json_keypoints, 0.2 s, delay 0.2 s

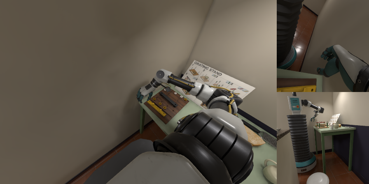R 351 -321 996, 0 13 -99, 25 96 12, 40, tips 15 19 124, 21 74 125, 4 74 125, -12 74 122, -27 77 110. Base. Head -36 49. Camera 54 -52 1548, 53 -38 -75, -59 -81 0
{"arm": {"points": [350.6, -336.3, 1115.2, 343.3, -349.7, 992.5, 358.4, -292.5, 999.9], "thumb": [15.2, 19.4, 124.4], "index": [21.1, 74.1, 125.3], "middle": [4.0, 74.2, 125.1], "ring": [-12.2, 74.5, 121.9], "little": [-27.3, 76.5, 109.5]}, "base": [0.0, 0.0, 0.000], "head": [-0.626, 0.851]}

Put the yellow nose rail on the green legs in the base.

{"arm": {"points": [309.5, -435.6, 1072.2, 307.1, -435.8, 948.6, 309.4, -377.8, 962.9], "thumb": [15.0, 19.3, 124.4], "index": [21.2, 74.7, 125.3], "middle": [4.0, 74.1, 125.2], "ring": [-12.2, 74.4, 121.9], "little": [-27.2, 76.9, 109.5]}}
